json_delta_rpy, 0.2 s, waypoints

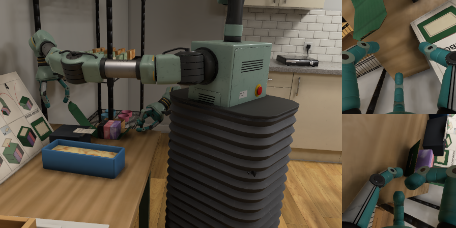R 356 150 806, 5 86 -51, 71 33 63, 9, tips 0 0 146, 16 9 108, -17 9 109. L 584 415 921, -9 -7 -99, -62 78 0, 76, tips 0 46 146, 40 -23 146, -40 -23 146. Base. Camera -595 983 1258, 65 -70 -29, -73 -69 4

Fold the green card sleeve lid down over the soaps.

{"right": {"position": {"x": 6.8, "y": 7.7, "z": -1.1}, "thumb": {"thumb_x": 0.0, "thumb_y": 0.3, "thumb_z": -0.4}, "index": {"index_x": 0.0, "index_y": 0.1, "index_z": -0.1}, "middle": {"middle_x": -0.1, "middle_y": 0.0, "middle_z": -0.1}}, "left": {"position": {"x": -7.7, "y": -5.8, "z": -25.6}, "rotation": {"roll": 0.2, "pitch": -0.2, "yaw": 0.0}, "grip": 0.53, "thumb": {"thumb_x": 0.0, "thumb_y": 0.1, "thumb_z": 0.0}, "index": {"index_x": -0.6, "index_y": 0.4, "index_z": 0.0}, "middle": {"middle_x": 0.5, "middle_y": 0.3, "middle_z": 0.0}}, "base": {"forward": 0.1, "left": 0.2, "turn_left": 0.0}}
